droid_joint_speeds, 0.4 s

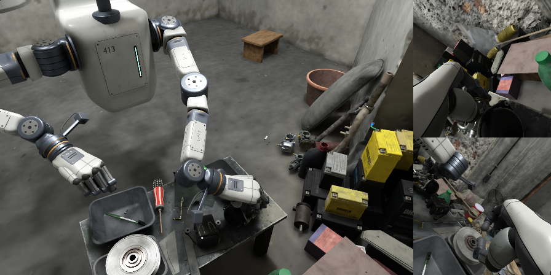R joints 91 88 -113 134 19 -25 64, 421 -194 401, 38 18 -91, 82 38 42, 4, tips 17 33 106, 18 60 108, 7 43 74, -9 40 66, -22 39 59. L joints 70 -8 -99 30 25 -85 99, 611 125 293, 12 40 -91, -64 -66 -38, 0, tips 11 -37 123, 21 -46 124, 4 -59 127, -12 -47 120, -27 -48 108. Torso joints 14. Camera 901 -217 916, -64 42 -64, 56 83 -2

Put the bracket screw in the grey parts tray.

[0.00, 0.00, 0.00, 0.00, 0.00, 0.00, 0.00, 0.96, 0.000, 0.000, 0.000, 0.000, 0.000, 0.000, 0.000, 0.000, 0.000, 0.000, 0.000, 0.000, 0.000, 0.000, 0.000, -0.01, 0.00, 0.00, 0.00, -0.02, 0.02, 0.04, 1.00, 0.000, 0.003, 0.001, 0.001, 0.002, -0.001, 0.001, 0.002, -0.003, 0.000, 0.004, 0.001, 0.000, 0.000, 0.000, 0.000]
